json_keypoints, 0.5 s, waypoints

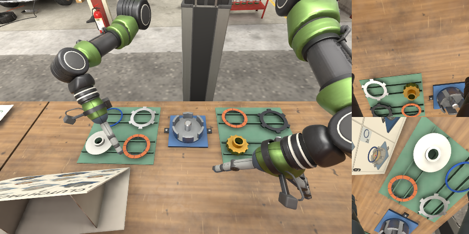R 633 -245 123, 3 0 -100, -66 -75 -2, 126, tips 0 -103 127, 12 102 129, -12 102 129. L 719 221 164, 3 0 -100, -5 -100 0, 126, tips 0 102 128, 12 -101 130, -12 -101 130. Base. Camera 885 67 588, -60 -16 -78, -21 98 -4
{"right": {"points": [628.4, -245.2, 243.0, 680.8, -190.2, 124.9, 584.2, -299.7, 121.3], "thumb": [0.0, -103.2, 126.9], "index": [11.5, 102.2, 128.7], "middle": [-11.5, 102.2, 128.7]}, "left": {"points": [715.6, 220.8, 284.4, 715.8, 147.7, 164.5, 722.9, 293.6, 164.5], "thumb": [0.0, 102.2, 127.6], "index": [11.5, -100.9, 129.6], "middle": [-11.5, -100.9, 129.6]}, "base": [0.0, 0.0, 0.000]}

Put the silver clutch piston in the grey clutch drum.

{"right": {"points": [615.4, -264.1, 228.8, 672.8, -208.7, 113.2, 585.2, -325.5, 106.1], "thumb": [0.0, -89.2, 136.8], "index": [11.5, 87.3, 138.9], "middle": [-11.5, 87.3, 138.9]}, "left": {"points": [679.3, 216.1, 272.6, 691.5, 144.8, 152.1, 687.4, 290.9, 154.0], "thumb": [0.0, 86.6, 138.5], "index": [11.5, -86.3, 138.5], "middle": [-11.5, -86.3, 138.5]}, "base": [0.2, -0.2, 0.000]}
